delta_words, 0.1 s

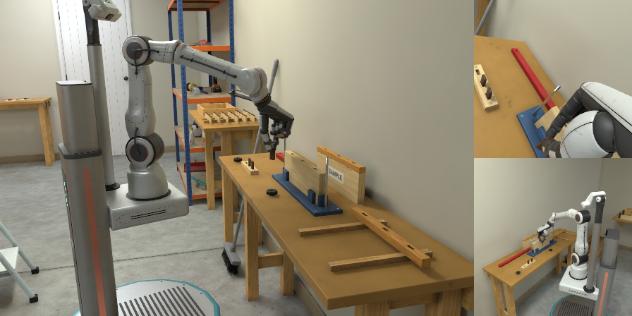R 127 351 1540, -2 100 1, 72 1 69, 0, tips 21 55 176, 23 79 178, 9 64 88, -15 60 79, -31 60 72. Base. Camera 511, -1 25 97, 100 2 0

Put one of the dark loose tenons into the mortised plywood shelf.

R right 11 up 10 away 7 tipnear 1 cw 9t502509497i502491497m500500500r500500500l501500500 B500500500
